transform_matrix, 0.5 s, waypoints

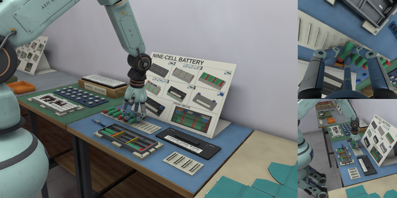R 462 5 22, -1 12 -99, -6 99 12, 23, tips 0 -21 147, 15 10 147, -17 10 146. Base. Camera -168 -658 442, 69 63 -34, 68 -73 2
matrix: -0.998 -0.062 -0.011 0.462 -0.063 0.991 0.119 0.005 0.003 0.120 -0.993 0.022; gripper: 0.023; thumb: 0.000 -0.021 0.147; index: 0.015 0.010 0.147; middle: -0.017 0.010 0.146
base: 0.000 0.000 0.000

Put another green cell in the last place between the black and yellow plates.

matrix: -0.999 0.039 -0.014 0.455 0.038 0.993 0.113 0.003 0.019 0.112 -0.994 0.041; gripper: 0.005; thumb: 0.000 -0.015 0.145; index: 0.011 0.006 0.144; middle: -0.010 0.006 0.145
